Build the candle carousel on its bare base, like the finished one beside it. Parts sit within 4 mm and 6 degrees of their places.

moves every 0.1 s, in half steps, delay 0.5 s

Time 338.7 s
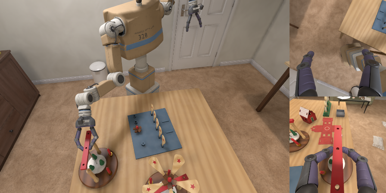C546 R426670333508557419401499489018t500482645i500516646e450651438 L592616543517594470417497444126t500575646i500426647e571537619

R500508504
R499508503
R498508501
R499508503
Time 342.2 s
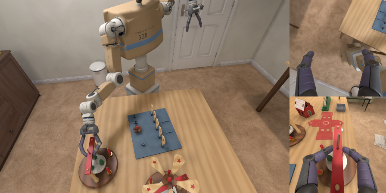C546 R426686333508557419401499489028t500477645i500522647e448654442 L592616543517594470417497444126t500575646i500426647e572537619

R496478529t500506498i500491498
R495468543t500502500i500497500
R495460549t500505499i500493498
R494450558t500498501i500502501
R493444560t500498501
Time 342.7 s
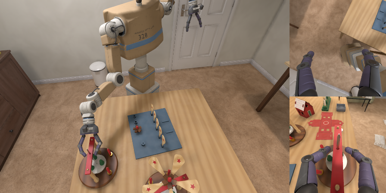C546 R425686333508557419401499489038t500473646i500528647e448654442 L592616543517594470417497444126t500575646i500426647e571537619

R493452550
R496466534
R498482518
hold
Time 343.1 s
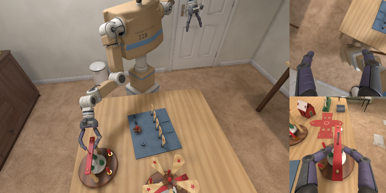C546 R425680341508557418401499490029t500477645i500522646e452655445 L592616543517594470417497444126t500575646i500426647e571537619

hold
hold
R496496501e493504505
R496492500497500503500e486508509
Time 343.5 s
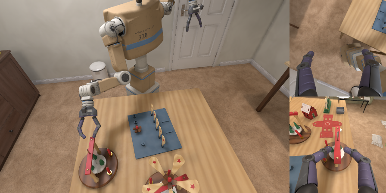C546 R424671351508557418401499490032t500475646i500524646e460653444 L592616543517594470417497444126t500575646i500426647e571537619

R493484494494500507500e480514514
R496476489493500509500e469520520
R501472487491498514500e456524530
R514472486487494518500e445528540
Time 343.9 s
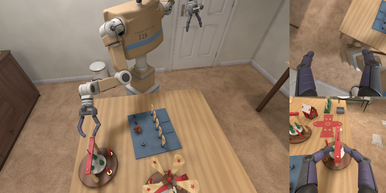C546 R424671351508557419401499489032t500475646i500524646e461653444 L592616543517594470417497444126t500575646i500426647e571537619

R534478489485488517500e433528549
R558490495484484515500e425524557
R581510510487478511500e418518566
R599536530492472507500e415512569
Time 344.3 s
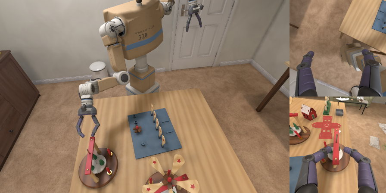C546 R423668350505555417401494490032t500475646i500524646e456655446 L592616543517594470417497444126t500575646i500426647e572537619

R611562556497468503500e412504572
R615584582503466497500e411494575
R607598607508466493500e414484572
R594606627515468488500e419476568
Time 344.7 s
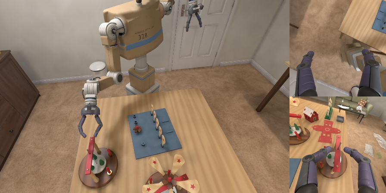C546 R430664347505548412403481484032t500475646i500524646e443661456 L592616543517594470417497444126t500575646i500426647e571537619

R575600638518472487500e427472560
R554586636521478488500e438470550
R537572623521482488500e449470539
R523552600517488489500e462474530
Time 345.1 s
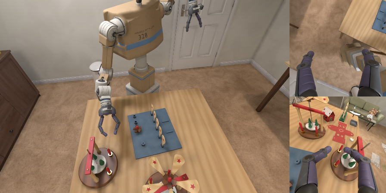C546 R453676357522546414409477464032t500475646i500524646e425662471 L592616543517594470417497444126t500575646i500426647e572537619

R512530566512492493500e475482518
R505514535e486492508
hold
hold
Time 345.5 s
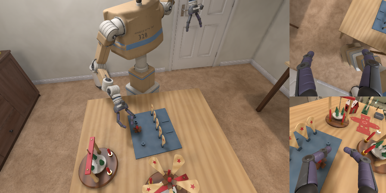C546 R470697385542553426417490445032t500475646i500524646e410657485 L592616543517594470417497444126t500575646i500426647e572537619

hold
hold
hold
hold
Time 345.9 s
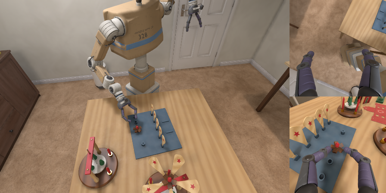C546 R474706400549557434420500440032t500475646i500524646e404653489 L592616543517594470417497444126t500575646i500426647e572537619

R499498498
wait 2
R498498501
hold
R500500500
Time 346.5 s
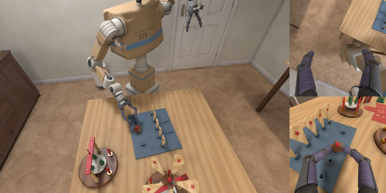C546 R474706400549557435420500440032t500475646i500524646e404653489 L592616543517594470417497444126t500575646i500426647e572537619

R504512494
R510524488
R511530485
R511528485
R511522485
R511516485
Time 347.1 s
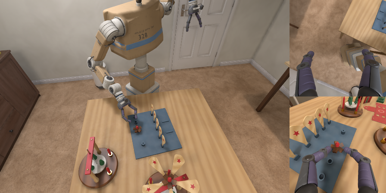C546 R474706400549557435420500440032t500475646i500524646e404653489 L592616543517594470417497444126t500575646i500426647e572537619

R511514485
R509512486
R508510488
R507506491t500505500i500495500
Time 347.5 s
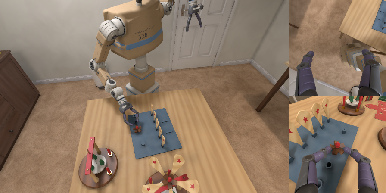C546 R477712397549557434420500440032t500475646i500524646e408656486 L592616543517594470417497444126t500575646i500426647e572537619

R504504494
R502504495t500505500
Rt500505500i500495500
Rt500505500i500495500
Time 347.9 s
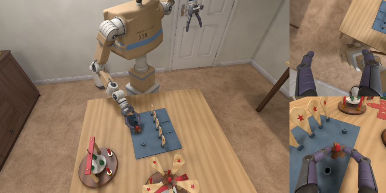C546 R480716393549557434420500440032t500475646i500524646e412658483 L592616543517594470417497444126t500575646i500426647e572537619

Rt500505500
Rt500505500i500495500
Rt500505500i500495500
Rt500501500i500499500
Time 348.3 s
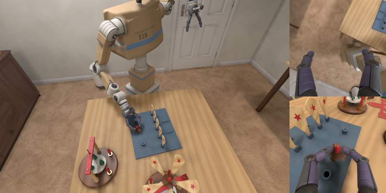C546 R481717391549557435420500440022t500480646i500519646e414659481 L592616543517594470417497444126t500575646i500426647e572537619

Rt500504498i500495498
Rt500507496i500489495
Rt500510496i500486494
Rt500509496i500486494
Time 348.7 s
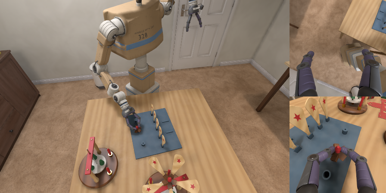C546 R481717391549557435420500440012t500486646i500515647e414659481 L592616543517594470417497444126t500575646i500426647e572537619

R498494501t500509496i500486494
R498480501
R497462499
R490444491
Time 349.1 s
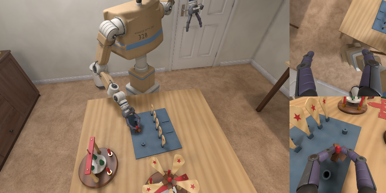C546 R481717391549558435420500440009t500488646i500513646e414659481 L592616543517594470417497444126t500575646i500426647e572537619

R479432480500502500500
R462424463t500507497i500488495
R449422447500504500500t500504499i500493498e450466453
R440424439t500503499
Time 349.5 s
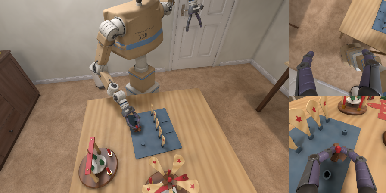C546 R481715392549558435420500440008t500488645i500513646e414659481 L592616543517594470417497444126t500575646i500426647e572537619

R440426437500504500500
R439428436
R439430436500504500500
R436432434501504502500
